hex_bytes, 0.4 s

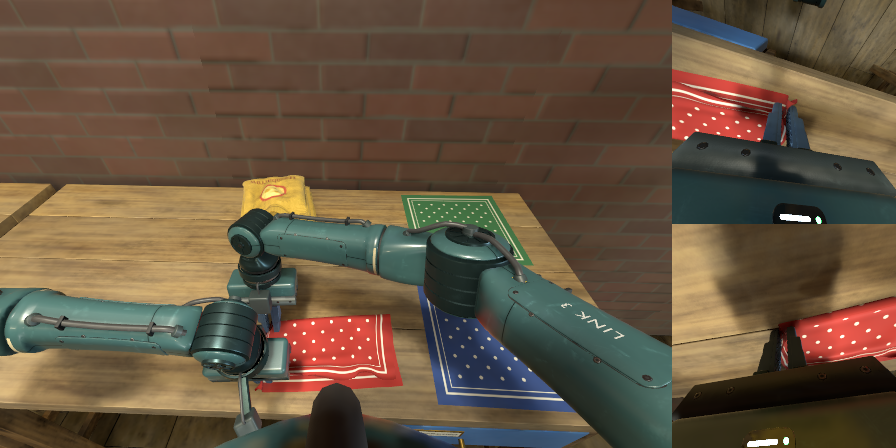R -123 526 300, 1 98 -17, 100 -1 3, 10. L -122 526 207, 1 99 17, -100 1 -2, 8. Base. Head 0 42. Camera 1361, 0 67 74, 100 0 0

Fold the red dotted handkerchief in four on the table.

7F48348028047F8804FFF7FF7CC7FF7EC7FD806F3C800800800800800
